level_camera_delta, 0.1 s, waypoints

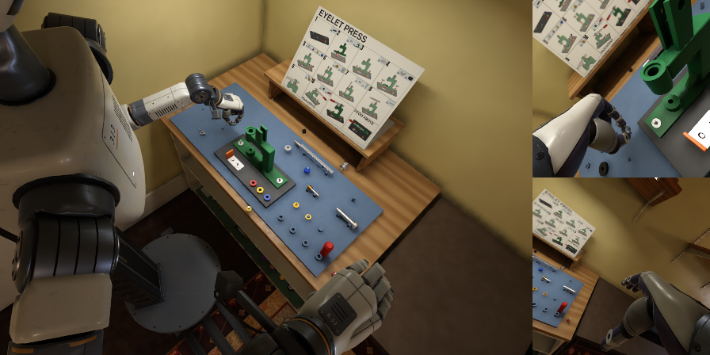R 136 477 84, 27 94 21, 75 -34 56, 96, tips 15 -12 123, 21 106 124, 4 106 125, -13 107 122, -28 104 102. L -81 848 757, 0 100 4, -90 2 -44, 3, tips 15 -34 124, 16 -59 125, 6 -45 63, -10 -43 56, -22 -42 51. Base. Camera 961, 4 86 52, 100 -5 0

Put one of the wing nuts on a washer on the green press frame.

R500501501500500498500t500500500i500500500m500500500r500500500l500500500 L526534455500500499497t501487496i502512496m500501501r500501500l500500500 B500500500
